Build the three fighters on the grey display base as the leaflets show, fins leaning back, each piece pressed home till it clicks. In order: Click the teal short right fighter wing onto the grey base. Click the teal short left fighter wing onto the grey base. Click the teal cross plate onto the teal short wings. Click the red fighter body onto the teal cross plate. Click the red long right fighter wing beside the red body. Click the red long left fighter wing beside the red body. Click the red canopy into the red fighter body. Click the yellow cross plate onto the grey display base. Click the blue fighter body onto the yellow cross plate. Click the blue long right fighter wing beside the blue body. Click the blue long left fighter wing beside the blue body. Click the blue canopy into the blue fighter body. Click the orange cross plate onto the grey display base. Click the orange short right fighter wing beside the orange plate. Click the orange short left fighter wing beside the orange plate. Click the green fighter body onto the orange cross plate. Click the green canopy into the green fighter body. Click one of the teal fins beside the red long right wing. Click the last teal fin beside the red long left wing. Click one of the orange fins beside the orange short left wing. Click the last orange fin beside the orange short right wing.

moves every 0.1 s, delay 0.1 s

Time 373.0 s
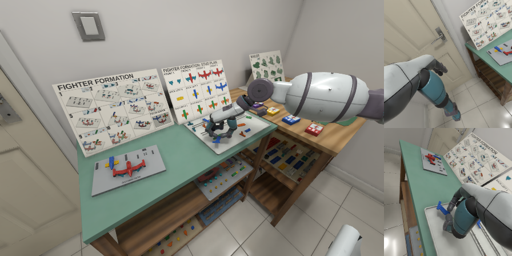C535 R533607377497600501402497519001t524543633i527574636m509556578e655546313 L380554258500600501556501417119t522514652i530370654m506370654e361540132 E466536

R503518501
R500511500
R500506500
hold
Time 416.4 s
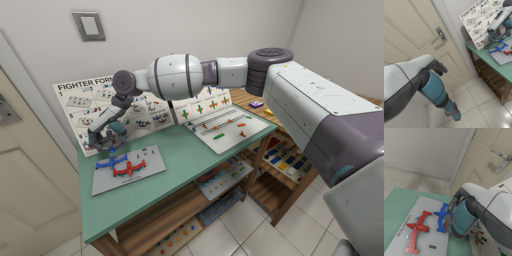C535 R426601351510597478405503470001t524543634i527573636m509555580e556533363 L380554258500600500556500417119t522514652i530370654m506370654e361541133 E466536

R496517499t501503499i500497499m500500501
R499511500m500499503
Rm500499504
hold
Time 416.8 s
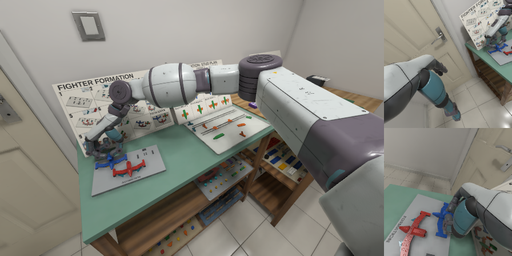C535 R423608349510597479405502469001t525543634i527573636m509555581e552537363 L380554258500600500556500417119t522514652i530370654m506370654e361541133 E466536

hold
hold
Rt500503498m500500502
hold
hold
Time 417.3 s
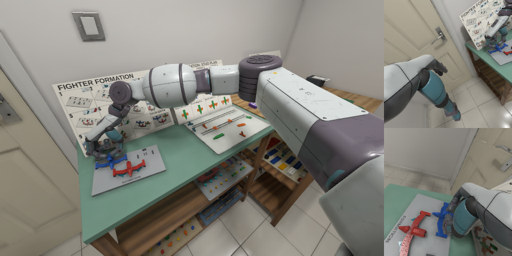C535 R423608349509597479405502469001t525543634i527573636m509555584e552537363 L380554258500600500556500417119t522514652i530370654m506370654e361541133 E466536

hold
hold
R501504500501497500500
R502507500502494501500
